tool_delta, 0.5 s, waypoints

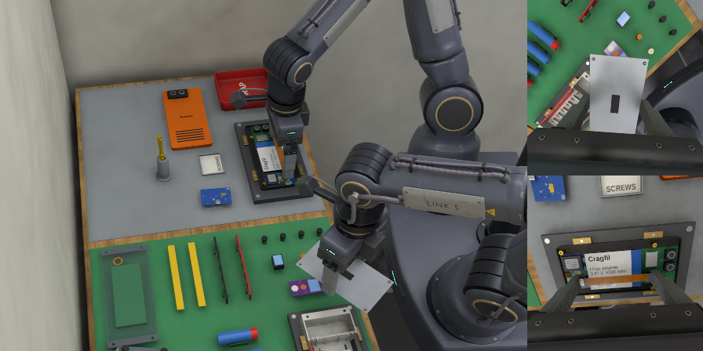R 79 1036 995, 0 100 0, -21 0 98, 105. L 169 948 658, 0 100 0, 64 0 77, 75. Base. Camera 1069, 3 74 67, 100 -4 0

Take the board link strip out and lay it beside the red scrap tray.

R500502477500500502495 L500500500500500500490
